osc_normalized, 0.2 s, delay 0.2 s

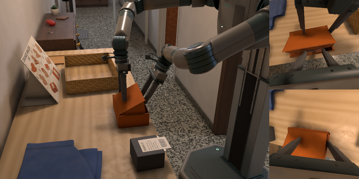R 641 -126 94, 5 22 -97, -22 -95 -22, 121. L 549 -72 90, 46 -10 -88, -22 -98 0, 69. Base. Camera 1075 1109 788, -33 -83 -45, -93 37 0

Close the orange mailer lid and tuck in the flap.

[0.001, 0.002, -0.004, -0.005, 0.001, 0.000, -0.89, 0.000, 0.002, -0.002, 0.000, 0.000, 0.000, -0.08, 0.000, 0.000, 0.000]
